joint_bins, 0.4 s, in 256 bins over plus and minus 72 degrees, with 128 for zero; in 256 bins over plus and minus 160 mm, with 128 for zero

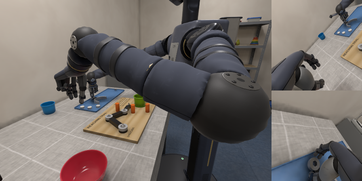R joints 68 29 -86 46 42 -76 101, 676 -395 774, 0 0 -100, 30 -95 0, 45, tips 15 16 124, 24 76 125, 6 76 125, -10 41 66, -21 39 60. L joints 52 66 -42 115 80 -63 2, 520 240 1014, 10 -9 -99, -76 64 -14, 35, tips 15 -21 125, 24 -72 126, 6 -72 126, -10 -40 66, -21 -39 60. Torso joints 681. Base. Camera 320 685 1185, -2 -95 -32, -100 2 -2

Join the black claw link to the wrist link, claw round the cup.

127 126 128 125 128 130 128 84 128 132 128 128 123 128 128 123 128 128 128 128 128 128 128 128 128 128 128 128 128 128 94 128 128 128 128 128 128 128 128 128 128 128 128 128 128 128 128 128 128 128
